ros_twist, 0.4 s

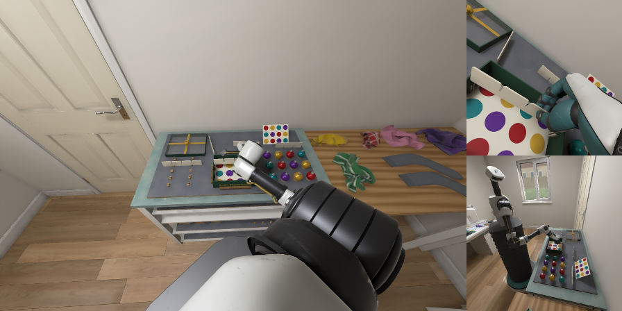R 409 -428 101, 11 -2 -99, 78 -62 10, 0, tips 15 40 124, 24 52 125, 7 52 125, -10 43 56, -22 42 51. Base. Head -42 49. Camera 48 -57 717, 49 -44 -75, -67 -74 0

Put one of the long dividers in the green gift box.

twist: {linear: {x: -0.001, y: 0.001, z: -0.005}, angular: {x: 0.00, y: 0.00, z: 0.00}}
gripper: {position: 0.000}
thumb: {thumb_x: 0.000, thumb_y: 0.000, thumb_z: 0.000}
index: {index_x: 0.000, index_y: 0.000, index_z: 0.000}
middle: {middle_x: 0.000, middle_y: 0.000, middle_z: 0.000}
ring: {ring_x: 0.000, ring_y: 0.000, ring_z: 0.000}
little: {little_x: 0.000, little_y: 0.000, little_z: 0.000}
cmd_vel: {linear: {x: 0.000, y: 0.000}, angular: {z: 0.000}}
head: {pan: 0.00, tilt: 0.00}
